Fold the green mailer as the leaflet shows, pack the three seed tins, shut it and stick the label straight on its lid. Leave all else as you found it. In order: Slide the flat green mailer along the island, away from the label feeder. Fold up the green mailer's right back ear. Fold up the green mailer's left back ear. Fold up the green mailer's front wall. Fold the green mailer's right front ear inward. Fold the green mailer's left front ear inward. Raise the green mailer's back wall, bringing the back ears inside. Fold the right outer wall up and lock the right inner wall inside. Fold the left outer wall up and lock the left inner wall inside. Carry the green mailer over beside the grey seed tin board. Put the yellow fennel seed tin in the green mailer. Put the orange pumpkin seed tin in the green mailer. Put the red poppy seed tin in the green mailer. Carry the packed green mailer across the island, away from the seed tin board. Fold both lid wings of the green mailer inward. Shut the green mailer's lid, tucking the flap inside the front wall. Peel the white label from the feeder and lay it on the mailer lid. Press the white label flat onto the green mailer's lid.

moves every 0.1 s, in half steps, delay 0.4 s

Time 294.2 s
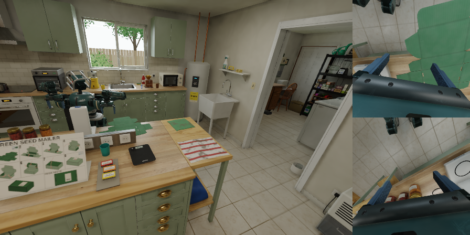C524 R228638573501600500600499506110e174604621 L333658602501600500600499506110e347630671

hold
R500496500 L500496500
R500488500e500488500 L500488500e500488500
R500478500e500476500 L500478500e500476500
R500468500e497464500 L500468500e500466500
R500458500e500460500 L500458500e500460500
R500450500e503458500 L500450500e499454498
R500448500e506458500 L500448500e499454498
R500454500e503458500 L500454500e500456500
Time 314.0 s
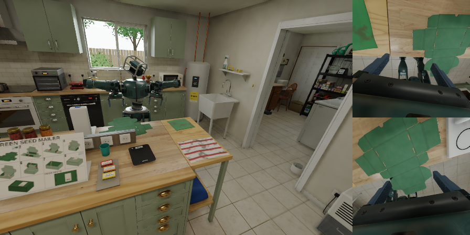C524 R364630584500600500404500470110e292585605 L453631612489599497404488475110e506585673

L507498502502498496500
hold
hold
R496532501500496497460 L455522493500498503460
R490564503502492496460 L410542487498494504460
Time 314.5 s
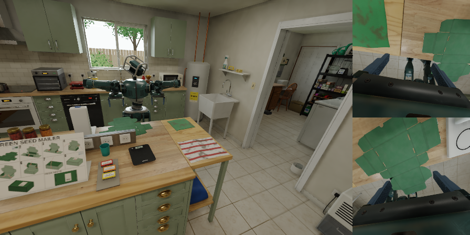C524 R364630584500600500405500470110e292584605 L459630614500600500405500470110e506585673

R484582503503492495460 L386552483498492504460
R485584504502492493460 L384552483497492505460
R487584506502492493460 L383556486497492505460
R490584506502490493460 L383556486497494505460
R491584505503492495460 L382558485497494505460e431508428
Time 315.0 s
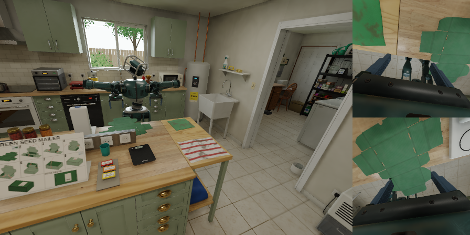C524 R362639585502600501406502467090e289590605 L447636612498600499406498467094e501585663

R493582504503492495460 L384560483498492507460e422512430
R494578502502492493460 L391564485498492507460
R497574503500492494460 L401566485497492505460
R501566502500492494500 L416574487497492505464
R501558502503492495500e505518496 L434580490497494505500
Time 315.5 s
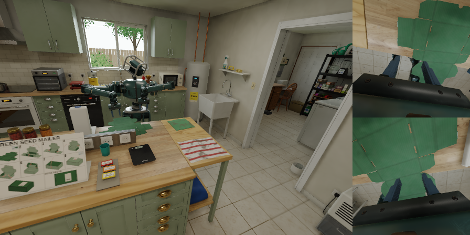C524 R359662586507600504409508460045e284601606 L415651609494600497408493461049e483587643

R500546500 L461580494497494505500
R500534500499498498500 L481578496497494505500
R501520502 L495566497
L500552500
L501530502
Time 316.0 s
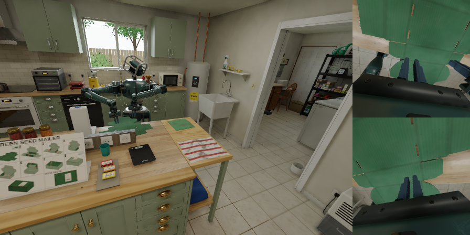C524 R359680586512599507413514453000e284607606 L392671606490599495411488456004e467598631

hold
hold
hold
R497514497 L502512499
R496526495500502500500 L503524500
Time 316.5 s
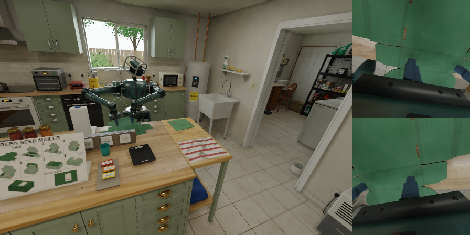C524 R359684586512599506413514453000e284608606 L391684606488599494412486454000e466604630

R496532498 L501530502
R499526498 L500524500
R500514500 L500514500
L500508500
hold
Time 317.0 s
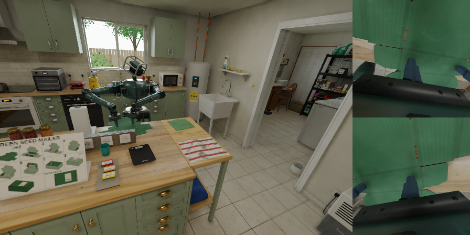C524 R358688586512599506412514454000e284610605 L391688606488599493412486454000e465606629

hold
R519510513502504499500 L521508509500504500500e519494507
R539510527502508499500 L544510518500510500500e540490516
R557510543503512500500 L566512525502512499500
R567512551503512500500 L580512529502514499500
R571512550503514500500 L583510530502514499500
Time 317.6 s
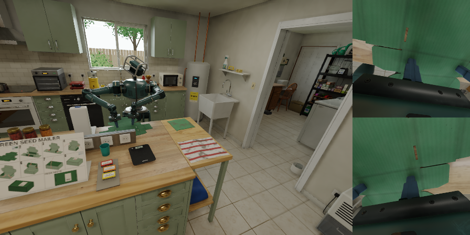C524 R359689586512599505412513455000e285610605 L392689606487599493412485455000e467606630

R567510548502514499500e564504470 L579510528502514499500
R557510543502512499500 L569510526502512499500
R549512537502510499500 L561512522502510499500
R533512524 L539512515502506499500
L519512507
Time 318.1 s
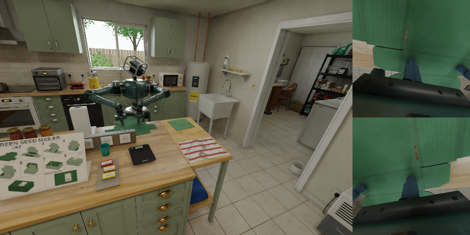C524 R376688597513599503407513465000e298611598 L410689613486599494407485466000e483604639

hold
hold
L535492510505500493500
L564476519505498488500
L580478524505498488500e540470544
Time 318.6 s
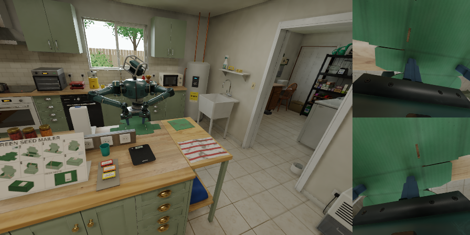C524 R382689602513599503406513470000e304611595 L418689616486599495406485470000e490603644

L584490525505500488500e540476547
L575508523505500488500
L560520518504498489500
L532524510502498493500
L507522502
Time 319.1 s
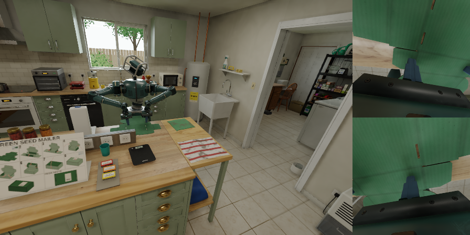C524 R383689602513599503406513470000e304612595 L431686620493600498405493469000e497598652

L488514495
L482506491
L486504493
L488504495500500500500
L488498495502500496500
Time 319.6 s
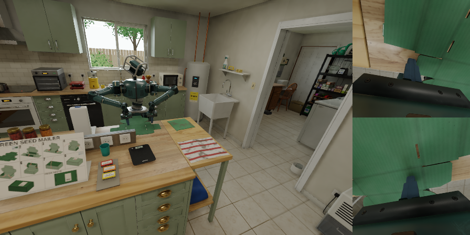C524 R383689602513599503406513470000e304612595 L441690623500600500405500468000e499600654

L488492495504502489500
L486484493507502481500
L486478493508500475500
L484476493508500472500
L482476491511500470500e429476450
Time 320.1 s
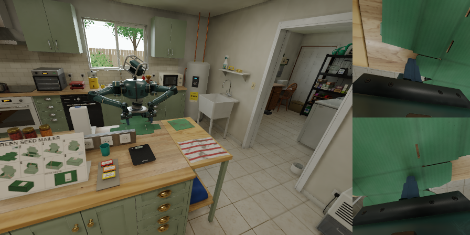C524 R382689602513599503406513470000e304612595 L440690623505600502405505468000e496599651

L479476491510500468500
R503510503503500497500 L479478491510500471500
L481488493506502485500
L485498494500502497500
L489502496
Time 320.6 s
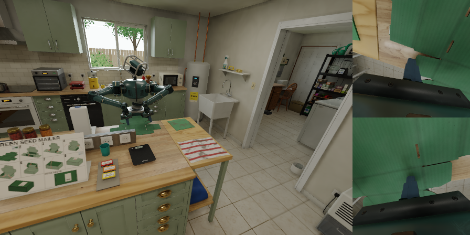C524 R382689602512599503406513470000e304612595 L439683622536592512412538470000e479593638

hold
L490504495498500507500
L497508497494500518500
L506514500489500530500
L510516502487500537500
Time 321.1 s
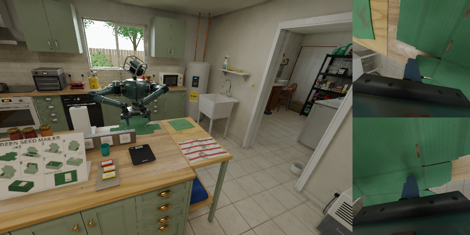C524 R382689602512599503406513470000e304612595 L438681622545588515416547472000e473593635

L514516504487500537500
L511526504487500543500
L506534500486500546500
R503510503 L499526498489500530500
L489512496495500512500
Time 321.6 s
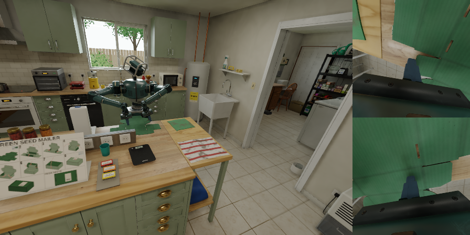C524 R382689602513599503406513470000e304612595 L440685622522597507408523469000e489594645

L485494494498500510500
L485480494496500517500
L484472493493500519500
L479474491493500516500e514490520
L473476489
